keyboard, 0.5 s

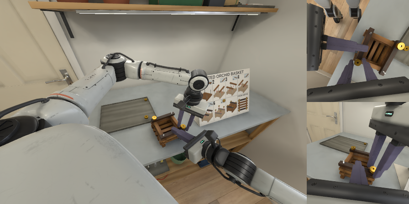R 103 429 294, -52 41 75, 82 -1 57, 0. L 153 428 320, -1 100 0, -82 0 57, 34. Base. Head 43 40. Camera 528, 0 64 77, 100 0 0

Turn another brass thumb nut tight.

L> q62
